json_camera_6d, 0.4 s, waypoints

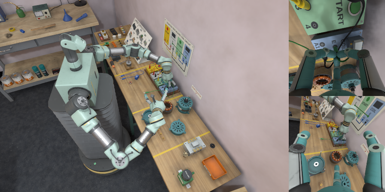R 89 13 1162, 9 -52 85, 99 17 0, 142, tips 0 -82 147, 71 41 147, -71 41 147. L 203 -97 1531, 14 65 75, 71 -59 38, 3, tips 0 9 132, 8 -5 133, -8 -5 133. Base. Camera 1220, 0 -62 -78
{"right": {"position": [0.089, 0.013, 1.162], "rotation": [0.144, -0.837, -0.527, 0.986, 0.168, 0.002], "gripper": 0.142, "thumb": [0.000, -0.082, 0.147], "index": [0.071, 0.041, 0.147], "middle": [-0.071, 0.041, 0.147]}, "left": {"position": [0.203, -0.097, 1.531], "rotation": [-0.687, -0.479, 0.546, 0.712, -0.593, 0.376], "gripper": 0.003, "thumb": [0.000, 0.009, 0.132], "index": [0.008, -0.005, 0.133], "middle": [-0.008, -0.005, 0.133]}, "base": [0.000, 0.000, 0.000]}

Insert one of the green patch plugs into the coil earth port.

{"right": {"position": [0.089, 0.013, 1.162], "rotation": [0.144, -0.838, -0.526, 0.986, 0.168, 0.002], "gripper": 0.142, "thumb": [0.000, -0.082, 0.147], "index": [0.071, 0.041, 0.147], "middle": [-0.071, 0.041, 0.147]}, "left": {"position": [0.203, -0.087, 1.542], "rotation": [-0.687, -0.479, 0.546, 0.712, -0.593, 0.376], "gripper": 0.000, "thumb": [0.000, 0.001, 0.127], "index": [-0.002, 0.001, 0.124], "middle": [0.003, 0.002, 0.125]}, "base": [0.000, 0.000, 0.001]}
